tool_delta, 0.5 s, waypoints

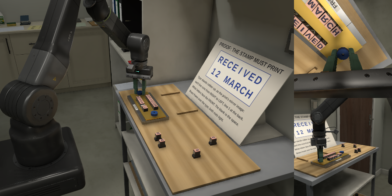R -33 508 1040, 0 100 0, -96 0 29, 25. Base. Camera 554, 0 46 89, 100 0 0

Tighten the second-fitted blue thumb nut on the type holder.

R501500500500500382515 B500500500
